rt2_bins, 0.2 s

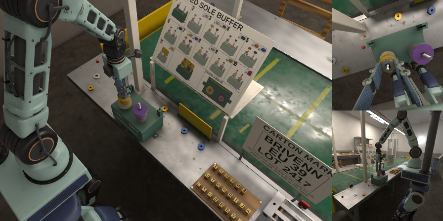R 401 110 187, 1 0 -100, -3 -100 0, 34. Base. Camera 36 -508 1060, 40 41 -82, 72 -70 0

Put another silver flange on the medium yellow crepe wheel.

0 128 129 129 128 128 128 210 128 128 128
